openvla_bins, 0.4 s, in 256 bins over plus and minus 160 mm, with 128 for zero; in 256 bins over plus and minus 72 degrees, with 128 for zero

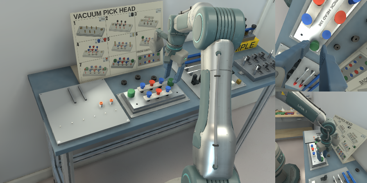R 132 -70 1240, -9 73 68, -73 -52 45, 34. Camera 824, 11 -73 -67

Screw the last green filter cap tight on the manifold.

125 135 119 137 70 74 97
